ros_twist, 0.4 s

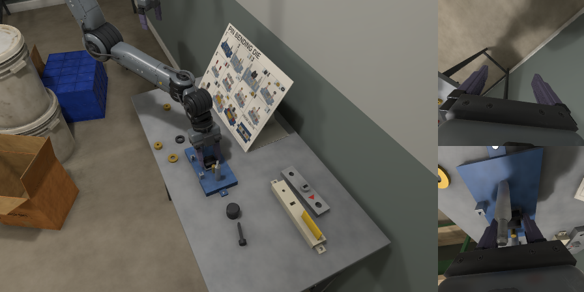R 448 -516 50, 14 -28 -95, 89 45 0, 50. L 151 220 153, 0 0 -100, 48 88 0, 94. Base. Camera 496 -1112 818, -2 65 -76, 100 2 -1

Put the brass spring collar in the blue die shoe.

right_twist: {linear: {x: -0.028, y: 0.005, z: 0.148}, angular: {x: -0.06, y: -0.03, z: -0.02}}
right_gripper: {position: 0.050}
left_twist: {linear: {x: 0.000, y: 0.000, z: 0.000}, angular: {x: 0.00, y: 0.00, z: 0.00}}
left_gripper: {position: 0.094}
cmd_vel: {linear: {x: 0.000, y: 0.000}, angular: {z: 0.000}}
